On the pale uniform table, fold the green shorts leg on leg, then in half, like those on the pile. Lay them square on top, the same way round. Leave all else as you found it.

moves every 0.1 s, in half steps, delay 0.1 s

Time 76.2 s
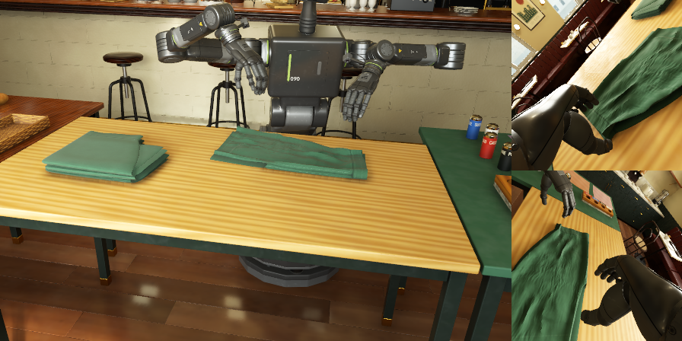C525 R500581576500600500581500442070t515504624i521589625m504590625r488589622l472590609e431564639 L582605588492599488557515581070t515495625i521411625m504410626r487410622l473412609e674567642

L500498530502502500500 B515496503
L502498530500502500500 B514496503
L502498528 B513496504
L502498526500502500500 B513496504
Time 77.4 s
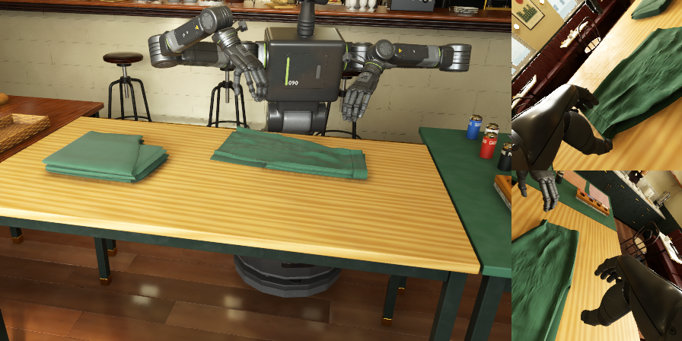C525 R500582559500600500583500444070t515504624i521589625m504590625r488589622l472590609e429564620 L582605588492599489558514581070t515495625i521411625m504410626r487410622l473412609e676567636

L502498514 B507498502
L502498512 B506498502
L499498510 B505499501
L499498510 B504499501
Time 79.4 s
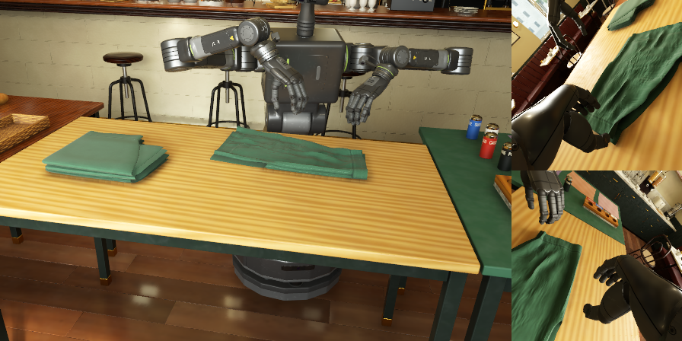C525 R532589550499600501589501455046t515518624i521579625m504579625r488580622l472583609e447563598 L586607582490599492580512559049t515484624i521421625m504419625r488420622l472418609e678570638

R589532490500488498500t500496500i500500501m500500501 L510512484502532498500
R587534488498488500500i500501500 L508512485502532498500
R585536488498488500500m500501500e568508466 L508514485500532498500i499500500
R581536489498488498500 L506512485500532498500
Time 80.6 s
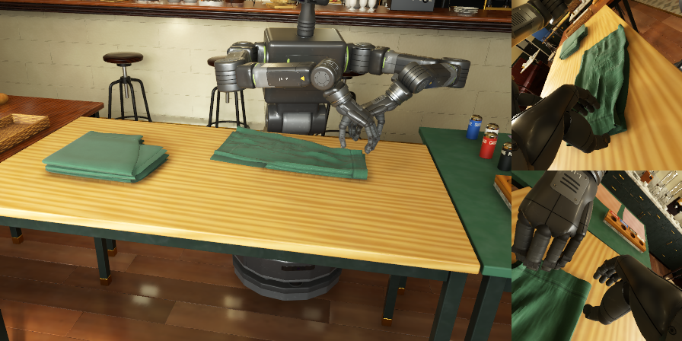C525 R578615541497600501597503478050t515514624i521579625m504579625r488580622l473582609e488575583 L590618572494600500600506497050t515486624i521421625m504420625r488420622l472418609e670578624

R531536494500494500500 L497518492499520496500
R525532494498496502500 L497516492499518496500
R522526497498496502500e533508502 L499514494499516496500
R512514498 L498508498
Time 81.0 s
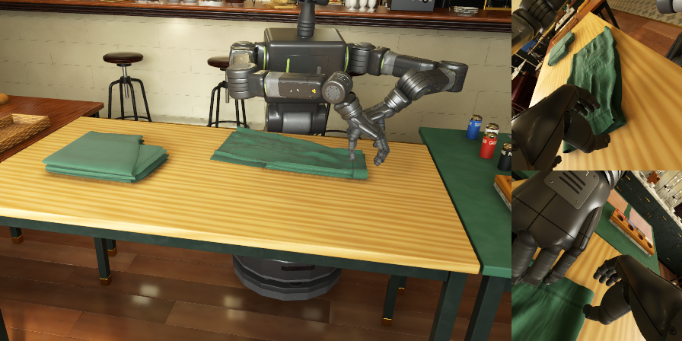C525 R584622540496600501598504481050t515514624i521579625m504579625r488580622l473582609e496578583 L590622571496600501598504483050t515486624i521421625m504420625r488420622l472418609e667580620

hold
L498498502500500500500
hold
hold
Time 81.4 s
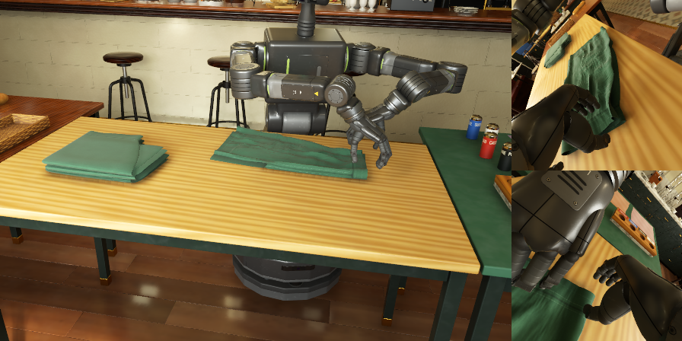C525 R585623540496600500598504482050t515514624i521579625m504579625r488580622l473582609e497578583 L590623571496600501598504482050t515486624i521421625m504420625r488420622l472418609e666580619

hold
hold
R496496501
R494496501 L496498501
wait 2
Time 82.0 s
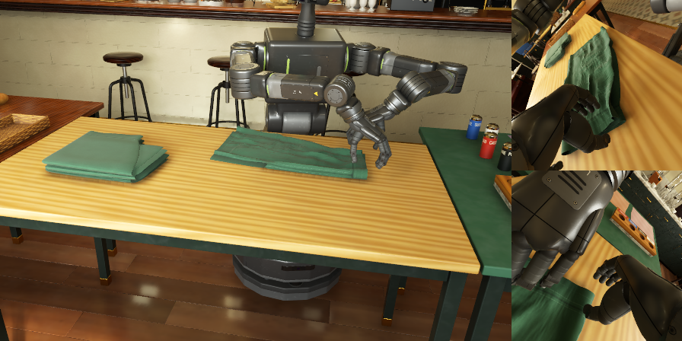C525 R584623539496600500598504482050t515514624i521579625m504579625r488580622l473582609e497578583 L590623570496600501598504482050t515486624i521421625m504420625r488420622l472418609e666580619

hold
R498504502 L496504503
R498510502 L496510503
R498516502 L496516501500500502500
R498518502 L496518501
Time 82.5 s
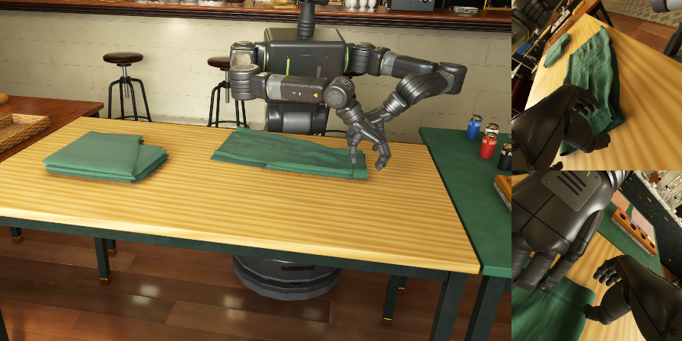C525 R584625539496600500598504481050t515514624i521579625m504579625r488580622l473582609e497579583 L590625570496600501598504482050t515486624i521421625m504420625r488420622l472418609e666581619

R498522502 L496520501500500502500
R496522503 L498520500500500502500
R496522503 L498520500501500504500e500506500
R496520503502498502500 L496520501
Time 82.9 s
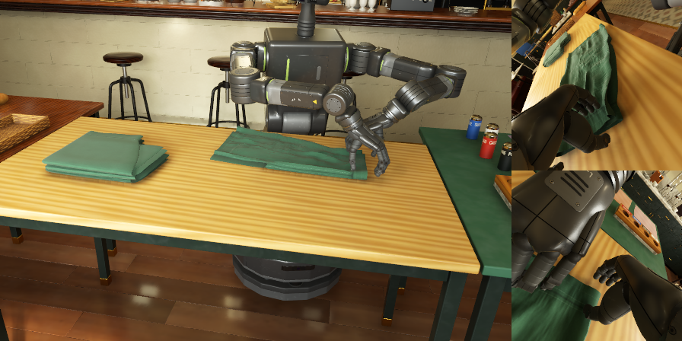C525 R584630540496600500598504482050t515514624i521579625m504579625r488580622l473582609e496582583 L589630570494600501598507482050t515486624i521421625m504420625r488420622l472418609e666583619

R498516502 L496516501
R498512502500500500500 L496512503500500502500
L498506502
R498502502t500501501
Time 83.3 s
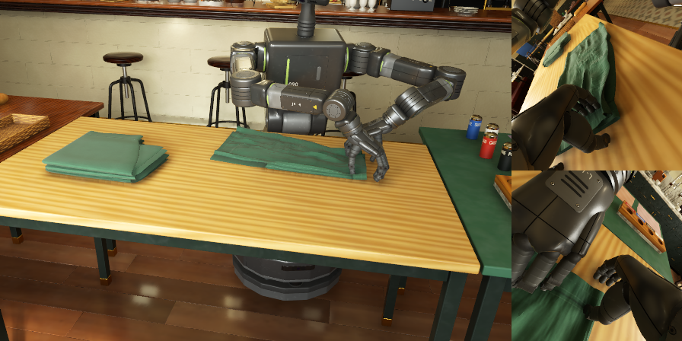C525 R584633540496600501598505482050t515514624i521579625m504579625r488580622l473582609e497584583 L589633570492600501598508482050t515486624i521421625m504421625r488420622l472418609e666585620

hold
Li501500500
Rt500503500i500497500m500497500r500497500l500496500 Lt500497500i501503500m500503500r500503500l500503500
R494502503t500505500i500495500m500495500r500495500l500494500 L494500501500500500500t500495500i500505500m500505500r500505500l500505500
R492502503500500500500i500495500m500495500r500495500l500494500 L492500501i500505500r500505500l500505500
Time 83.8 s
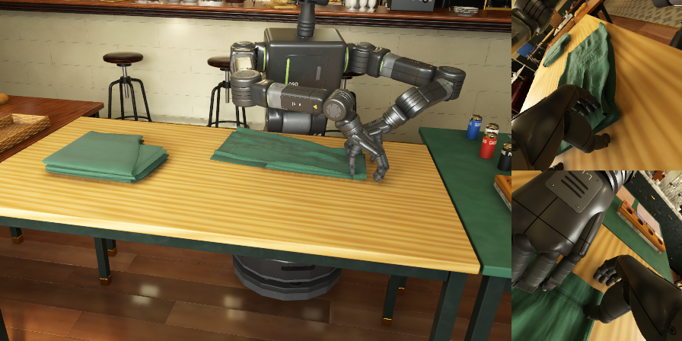C525 R584633540495600501598505482048t515514625i521578625m504578625r488579622l473579609e497584583 L589633570492600501598508482048t515485624i521422625m504422625r488421622l472420609e666585619

R492502501t500505500i500495500m500495500r500495500l500494500 L492500503500500502500t500495500i500505500m500505500r500505500l500505500
R492504503500500500500t500505500i500495500m500495500r500495500l500494500 L492500503t500496500i500505500m500505500r500505500l500505500
R490502503500500502500i500495500m500495500r500494500l500495500 L492500503500500502500t500496500i500505500m500505500r500506500l500505500
R490502503t500505500i500495500m500495500r500494500l500495500 L492500503500500502500t500496500i500506500m500505500r500506500l500505500
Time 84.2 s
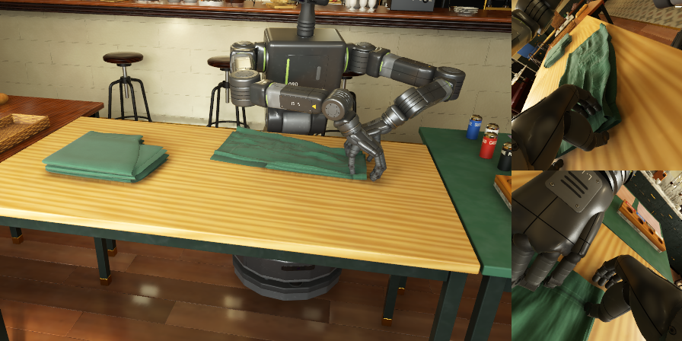C525 R583633540494600501598506482037t515519625i521571625m504571625r488572622l473571609e496583583 L588633570491600502598509482037t515480625i521428626m504428625r488428622l472427609e666585619

R492504501t500505500i500495500m500495500r500494500l500495500 L492500503501500504500t500495500i500506500m500505500r500506500l500505500
R490502503500500502500t500505500i500495500m500495500r500494500l500495500 L492500503501500504500t500495500i500506500m500505500r500506500l500505500
R490502503t500505500i500495500m500495500r500494500l500495500 L492500503501500504500t500495500i500506500m500505500r500506500l500505500
R490504503500500502500t500505500i500495500m500495500r500494500l500495500 L492500503501500504500t500494500i500506500m500505500r500506500l501505500
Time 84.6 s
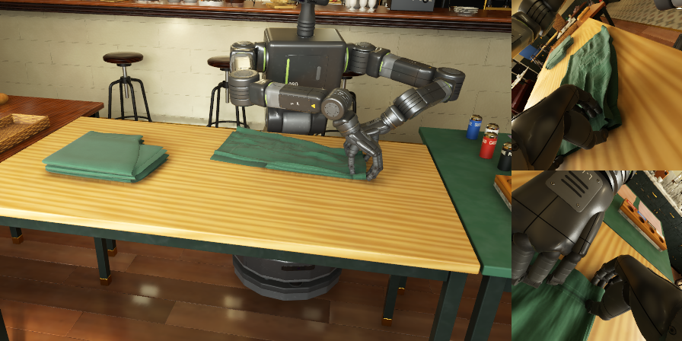C525 R582633540493600501598508482026t515525625i521565625m504565626r488564622l472565609e496583583 L586633570488599502598512482027t515476625i521435626m504434625r488435622l472433609e666586619

R490502501500500502500t500506500i500495500m500494500r500494500l500495500 L492502503501500506500t500494499i500507499m500505500r500506500l501506500
R490502501501500504500t500506500i500495500m500494500r500494500l500495500 L492502501501500508500t500493499i500507499m500505500r500506500l500505500
R492504501501500504500t500506500i500494500m500494500r500494500l500495500 L492502501501500508500t500493500i500507500m500505500r500506499l500505500
R492504503501500504500t500506500i500494500m500494500r500494500l500495500 L492502503501500508500t500494500i500505500m500505500r500506499l500505500
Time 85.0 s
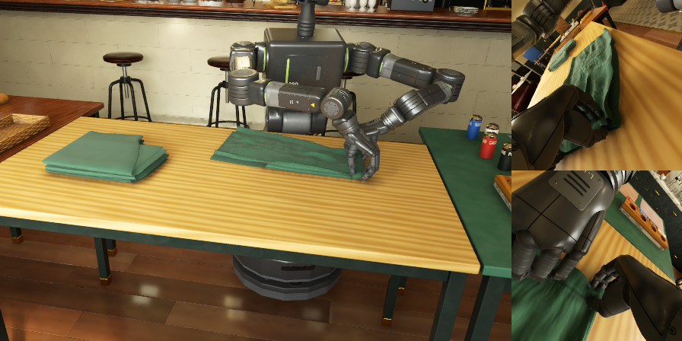C525 R580633540490600502598510482014t515530625i521560626m504559626r488557622l472559609e496582583 L585633571483599503597517482017t515472625i521442625m504439625r488443622l472440609e666587620

R490504503501500506500t500507499i500493499m500494499r500494499l500495500 L494502503504500512500t500493500i500506500m500505500r500506500l500505500
R490504501503500508500t500508499i500493499m500493499r500494499l500495500e510490501 L494504503504500514500t500491499i500507499m500506500r500505500l500505500
Rt500508499i500493499m500494499r500495500l500495500 Lt500491499i500507499m500506500r500505500l500505500
R496502501500500502500t500502499i500494499m500494499l501496500 Lt500493499i500507498m500506499r500504500l500506500
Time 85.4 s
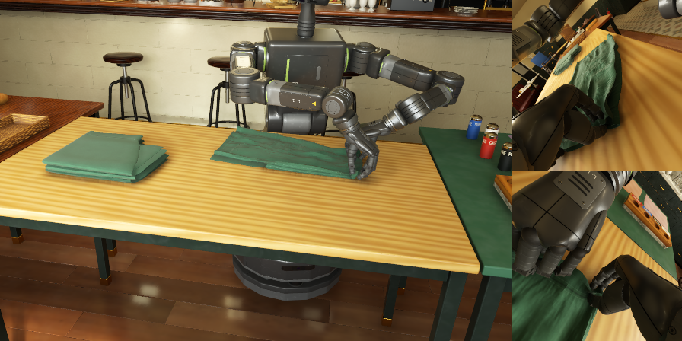C525 R579633541486599503597514482005t515533625i521554626m504553626r488550621l472553609e497581583 L584633571476597504595524483007t515468625i522447626m504445626r487450622l472446609e666589621

Rt500504499i500495499m500496499 L494504503t500497499m500507499
R494504501t501516495i499492497m500495497 Lm500507499
Rt503528490i499487494m501493496l500499500 Lt501484496i499506498m500503498
Rt504535485i498483492m501491495 Lt503472490i498511495m500505496
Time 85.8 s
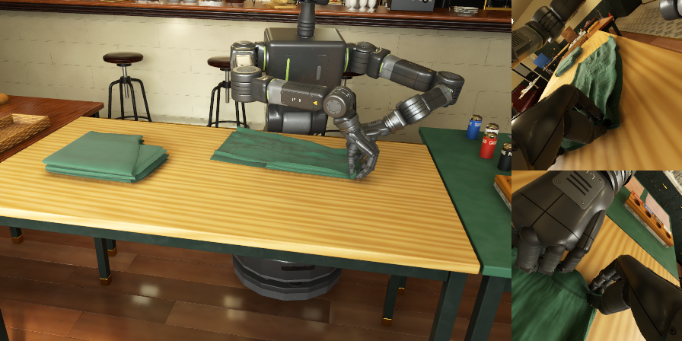C525 R579633541486599503597515482003t515533625i521552626m504551626r488547622l473549609e497581583 L584632571476597504595525483004t515469625i522451625m504449627r487453622l472451609e666590621

Lt504463485i497516493m501508495
hold
hold
Li496517492m500508496
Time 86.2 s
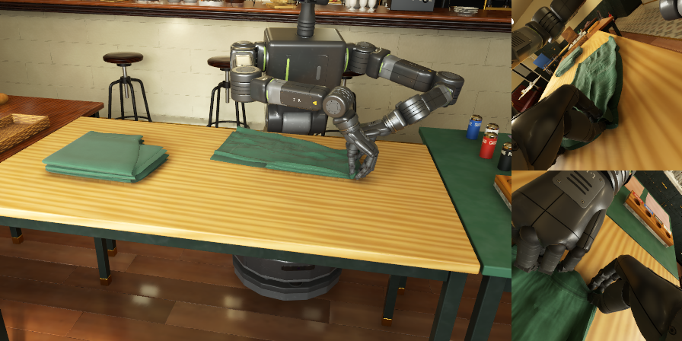C525 R579633540486599503597515482001t516535625i523552626m504551626r488547622l472549609e497580583 L584632571475597504595525483000t515464625i523451625m505450625r487453622l472451609e666590621

Rm501490495 Lt503467485
R496498503 L496500503i496517492
R494490503500500498500 L495492505499500496500
R490480503499500494500 L491482505499502494500
R486470504499500492500 L489472506499502494500
R485464506499500492500 L485466506499500494500
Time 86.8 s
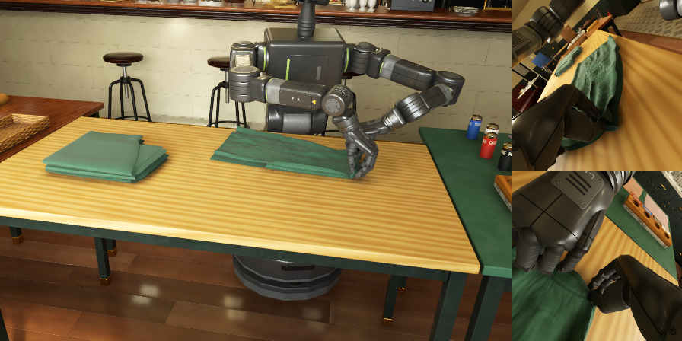C525 R578630541488599503598512482001t516535625i524552626m503551626r488547622l472549609e493580583 L583630571478597504596522482000t515463625i522451625m505451625r487453622l472451609e666588620

R485464506499500492500 L485464506499500492500
R485464506499500492500 L485464506497500492500
R484468504499500494500 L486468504497500492500e492474489
R484470504499500494500 L486470504499500494500
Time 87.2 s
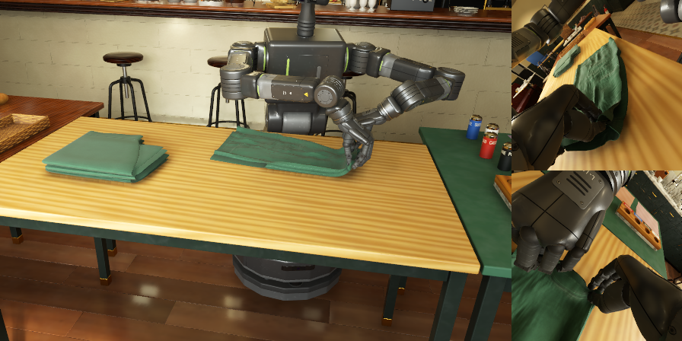C525 R575623542493600502598507482001t516535625i524552626m503551626r488547622l472549609e488578583 L580623572483599503597517482000t515463625i522451625m505451625r487453622l472451609e665583618

R486474504499500494500 L488474504499500494500
R488482504 L491482505
R494490503500500498500
L498496502
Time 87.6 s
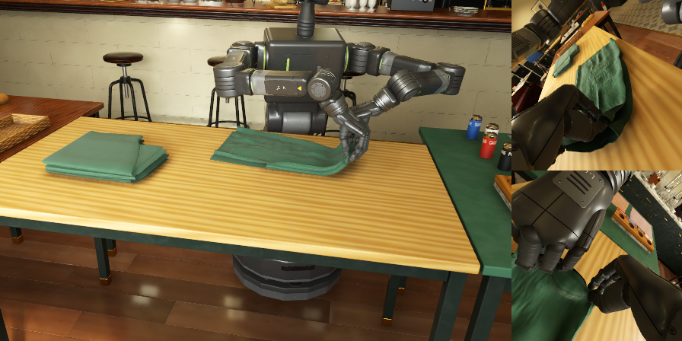C525 R573619542496600501598504482001t516536625i524552626m503551626r488547622l472549609e485577584 L579619572486599502597514482000t515463625i522451625m505451625r487453622l472451609e664580616

hold
hold
hold
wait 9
R494486503499500496500 L494486503499500496500
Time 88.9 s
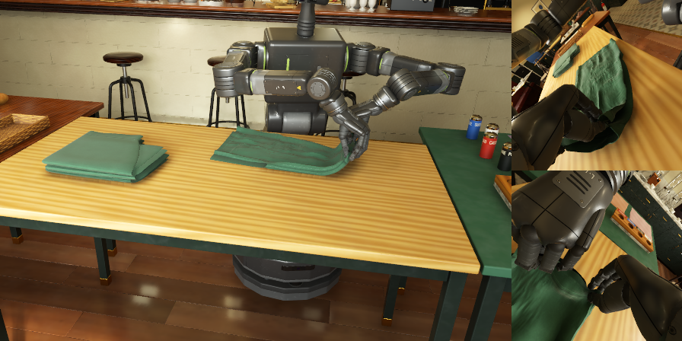C525 R573619542497600501598503482001t516536625i524552626m503551626r488547622l472549609e485577584 L579619572486599502597514482000t515463625i522451625m505451625r487453622l472451609e664580617

R488474504497500492500 L490474503499500492500
R485462506497502490500 L484462504499500490500
R481458507497502490500e470486504 L481458507498502488500
R481454507498502488500e465486507 L481454507498502488500
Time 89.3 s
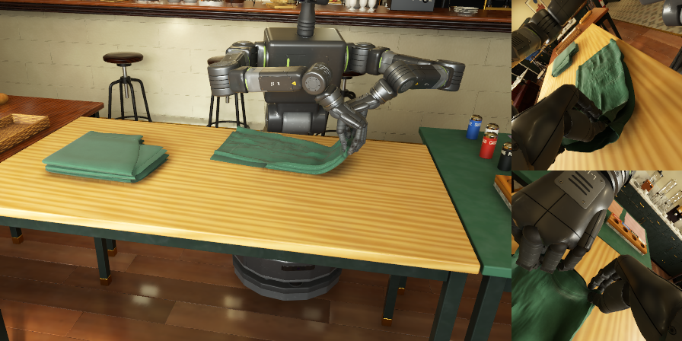C525 R571612543503600499598497481001t516536625i524552626m503551626r488547622l472549609e479575584 L577612573493600501598507481000t515463625i522451625m505451625r487453622l472451609e661576614

R479452507498502486500 L481452507498502486500
R477452507498502486500 L479454507498502484500e473456480
R475452508496502486500 L477454507496502484500
R475454508496502488500 L477456507496502484500
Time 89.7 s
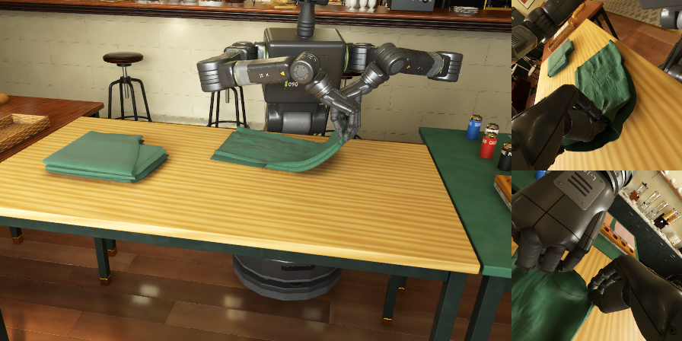C525 R567603544513599497597487480001t516536625i524552626m503551626r488547622l472549609e471574586 L573603574504600499598496480000t515463625i522451625m505451625r487453622l472451609e656567610

R477460509499500490500 L479460509498502486500
R479466507499500490500 L481466507498500488500
R481474507499502492500 L485472506497500490500
R491482505 L493484505
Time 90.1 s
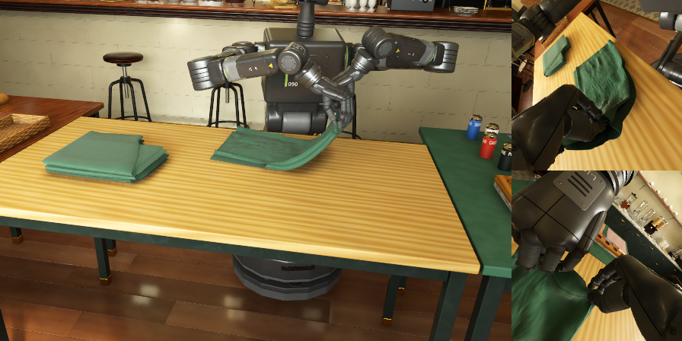C525 R563596545520598495596480479001t516536625i524552626m503551626r488547622l472549609e465574588 L569596575513599498597487479000t515463625i522451625m505451625r487453622l472451609e650560607

L497492505500500498500
L500498502
hold
hold
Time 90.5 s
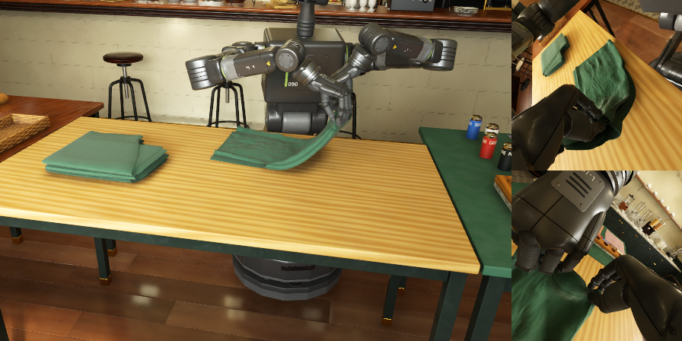C525 R562595545520598495596480479001t516536625i524552626m503551626r488547622l472549609e465573588 L569595575514599497597486479000t515463625i522451625m505451625r487453622l472451609e649560607

R498498502
hold
B500499500
B498493500
B494482500
B489469500
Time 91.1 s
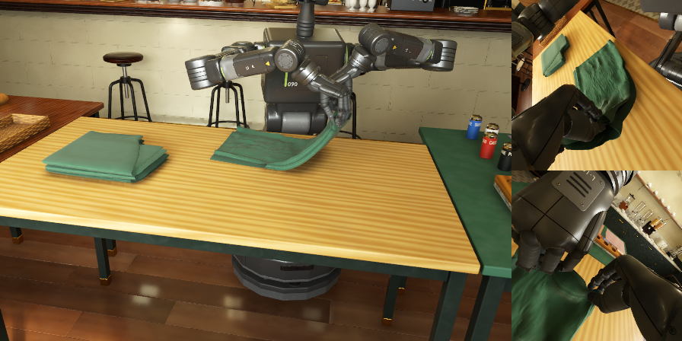C525 R560595546519598496596480479001t516536625i524552626m503551626r488547622l472549609e461573589 L567596575513599498597487479000t515463625i522451625m505451625r487453622l472451609e646560607

B485457500
B483448501
B481443501
B480440501
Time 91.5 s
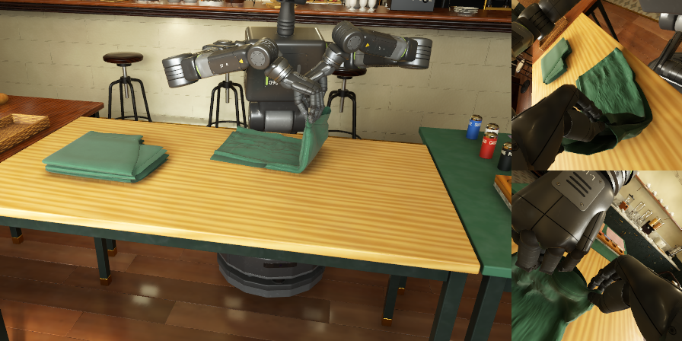C525 R537595551520598495596479479001t516536625i524552626m503551626r488547622l472549609e440573594 L544595581514599497597486479000t515463625i522451625m505451625r487453622l472451609e625560613

L504500501500500500500 B479440500
B480441500
B482446500
B484453501
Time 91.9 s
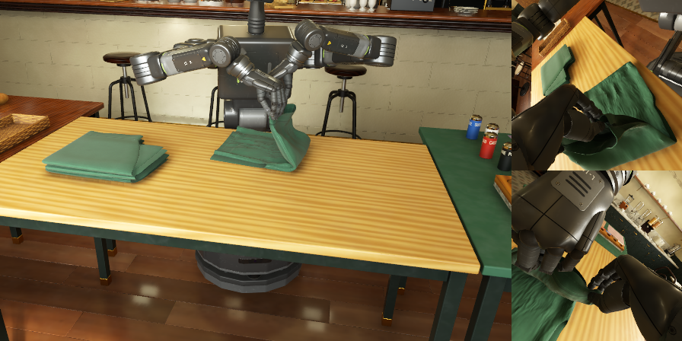C525 R512595558520598495596479479001t516536625i524552626m503551626r488547622l472549609e415573601 L518595588514599497597486479000t515463625i522451625m505451625r487453622l472451609e600560619

B487463501
B491474500
L508498501 B496487500
hold
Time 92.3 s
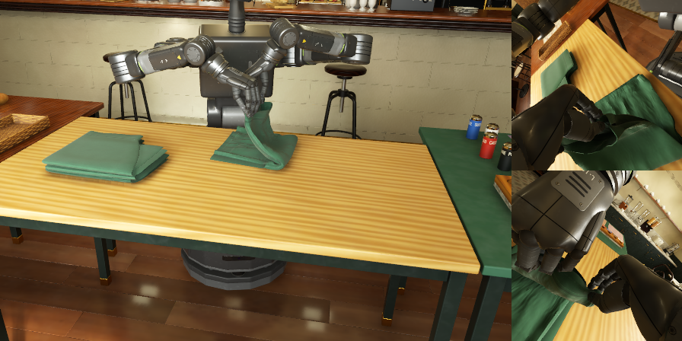C525 R500595561520598495596479479001t516536625i524552626m503551626r488547622l472549609e403573604 L506595591514599497597486479000t515462625i522451625m505451625r487453622l472451609e587560623

hold
hold
hold
L495496505
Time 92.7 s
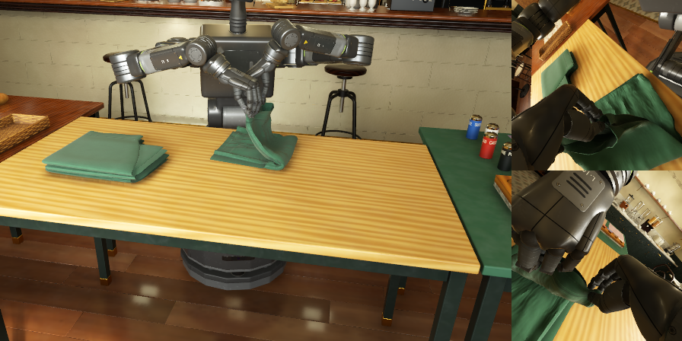C525 R501595561520598496596480479001t516536625i524552626m503551626r488547622l472549609e403573604 L507595591514599497597486480000t515462625i522451625m505451625r487453622l472451609e588560623

hold
hold
hold
R491506505499500496500 L491506505500500498500
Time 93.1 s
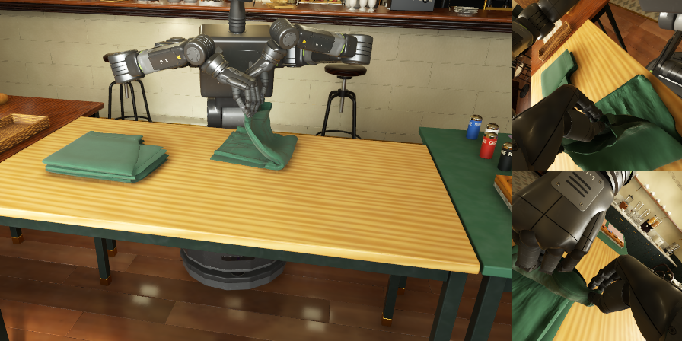C525 R501595561520598495596480479001t516536625i524552626m503551626r488547622l472549609e403573604 L507595591514599497597486479000t515462625i522451625m505451625r487453622l472451609e588560623

R479516507499502494500 L479516509499502494500
R469524510497502490500 L471524510497502492500
R465528511496502488500 L467526511497502492500
R461530511496502488500 L465530513497502492500
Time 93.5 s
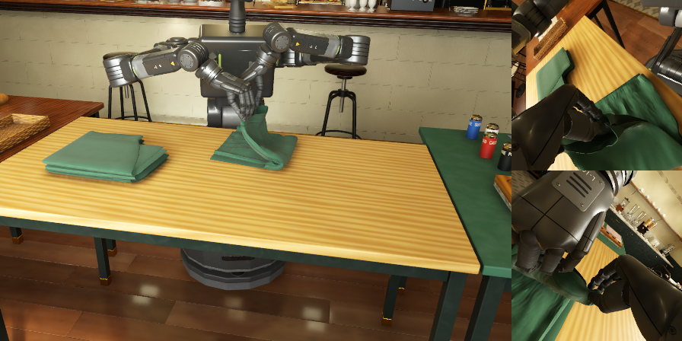C525 R495600562526596494594473478001t516536625i524552626m503552626r488547622l472549609e395579607 L502600592518598496596481479000t515462625i522451625m505451625r487453622l472451609e583560620

R459532512496502488500 L461532513497504490500
R456536514498502486500 L458534514496504488500
R454536515498502484500 L456534514498502488500e453496478
R452536515496502484500t503532486 L456536514499502490500e453496480
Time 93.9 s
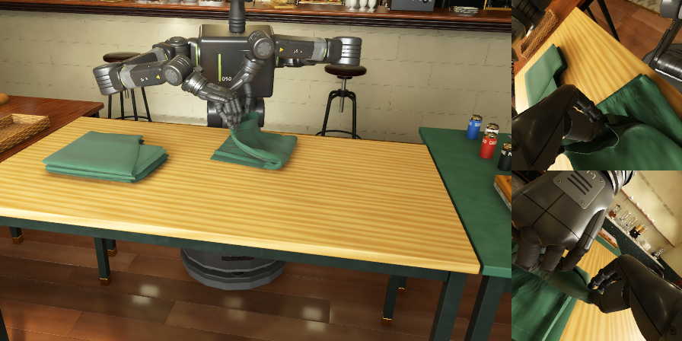C525 R486608565535593491590463477001t516536624i524552626m503552626r488547622l472549609e384587615 L493608595526596494593473477000t515462625i522451625m505451625r487453622l472451609e575560616

R452536515496502486500 L455534512497502490500
R453534513496502486500 L456532514497502490500
R454534515498500486500m502488494 L456532514496502488500
R454532515498500486500e462526548 L456530514497502490500
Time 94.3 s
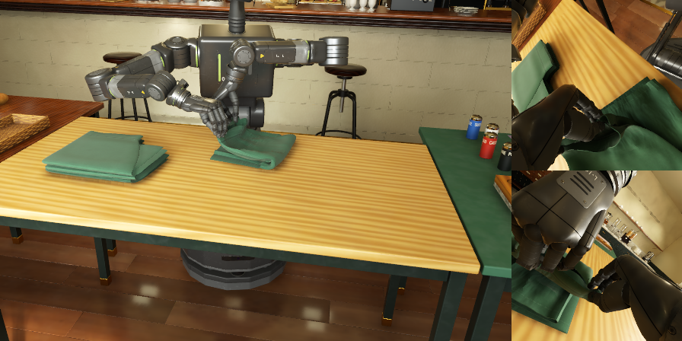C525 R476615567545589488586454478000t516537625i524553626m504552627r488547622l472549609e374595625 L484615597534594491591465476000t515462625i522451625m505451625r487453622l472451609e563560612

R455528512496502488500 L458528514497502490500
R459526512496502488500 L461526513497500492500
R463524511496500488500 L465524513497500492500
R467520511499500490500 L469518510497502494500
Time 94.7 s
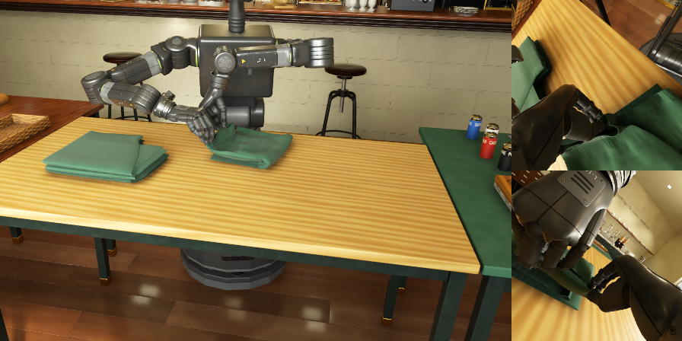C525 R467621570553584485581445478000t516537625i524553626m507552627r488547622l472549609e368600634 L475621599540591489588459476000t515462625i522451625m505451625r487453622l472451609e552561609

R473514508499500494500 L475514510497502494500
R485508506 L487508506
R496502503500500498500i495481492
R502498502
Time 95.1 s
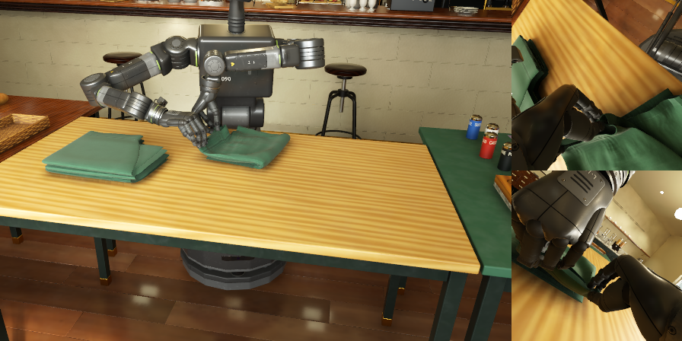C525 R463624571556582485579442478000t516538625i524554626m507552627r488547622l472549609e366602638 L472624600542590488586456476000t514462625i522451625m505451625r487453622l472451609e548561609

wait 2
Ri498480491
R502496502 L503498504
R504496501
hold
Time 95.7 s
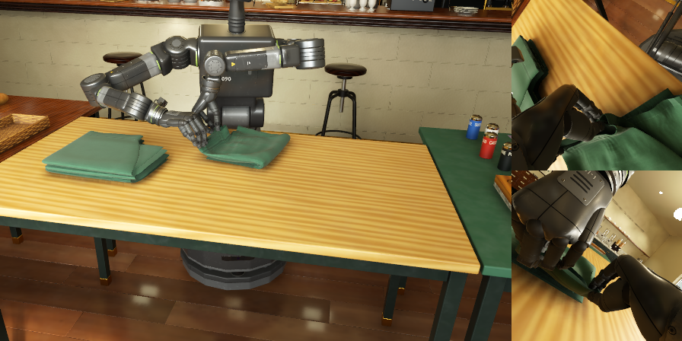C525 R464624571556582485579442478001t516537625i522554627m506552627r488547622l472549609e366602638 L472624600542590488587456476000t514462625i522451625m505451625r487453622l472451609e548562609

R502498502
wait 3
R498500498 L496498501
R493502495 L490500497500498500500
R489504493500498502500 L485504496e480500499
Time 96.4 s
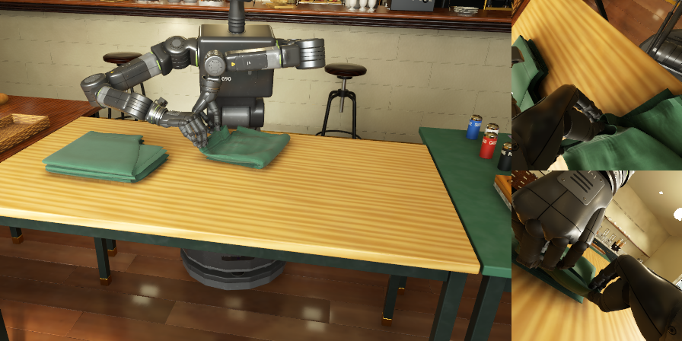C525 R463624570556582485579442478001t516537625i522554627m506552627r488547622l472549609e366602638 L471624600542590488587456476000t514462625i522451625m505451625r487453622l472451609e547562609

R489506493 L483508494500498500500
R489508493 L483508494500498500500
R489510495498498500500 L483510496500498500500e481522497
R492512497498496500500 L486512498500498500500e485528496
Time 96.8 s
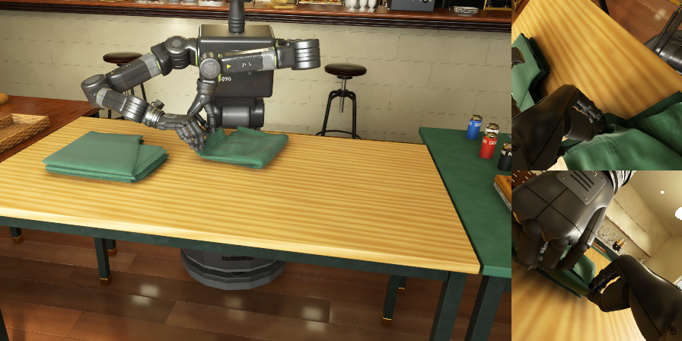C525 R461626568555582485579443479001t516537625i522554627m506552627r488547622l472549609e367603638 L467626599543590489587456477000t514462625i522451625m505451625r487453622l472451609e542564608

R494514497 L488514500500496500500e490528497
R496512499 L492514499e490526497
R496510501500500502500 L494512501e494524499
hold
